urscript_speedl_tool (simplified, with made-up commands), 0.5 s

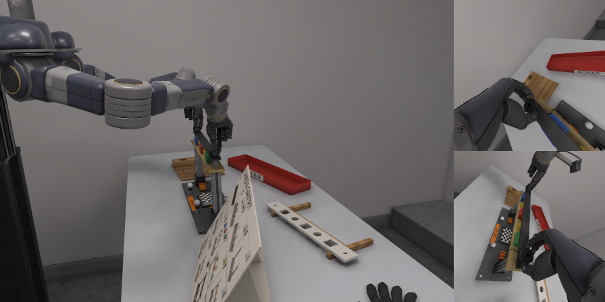R -43 322 1077, 0 100 1, 8 -1 100, 25, tips 15 29 124, 24 71 125, 6 68 125, -10 43 56, -22 42 51. L -128 321 1414, 1 100 1, -10 1 -100, 26, tips 15 -30 124, 25 -70 125, 6 -72 125, -10 -42 56, -22 -42 51. Base. Camera 1340, -1 29 96, 100 2 0

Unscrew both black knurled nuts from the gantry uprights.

right: speedl(in_tool([-0.001, 0.000, 0.000, 0.01, 0.01, -0.92]), a=5)
right: rq_move(229)
right: set_thumb([-0.002, -0.007, 0.004])
right: set_index([0.001, 0.003, 0.001])
right: set_middle([0.001, 0.002, 0.002])
right: set_ring([0.000, 0.000, 0.000])
right: set_little([0.000, 0.000, 0.000])
left: speedl(in_tool([-0.002, -0.001, 0.000, 0.00, 0.00, -0.93]), a=5)
left: rq_move(226)
left: set_thumb([0.000, 0.000, 0.000])
left: set_index([0.000, 0.000, 0.000])
left: set_middle([0.000, 0.000, 0.000])
left: set_ring([0.000, 0.000, 0.000])
left: set_little([0.000, 0.000, 0.000])
set_base([0.000, 0.000, 0.000])
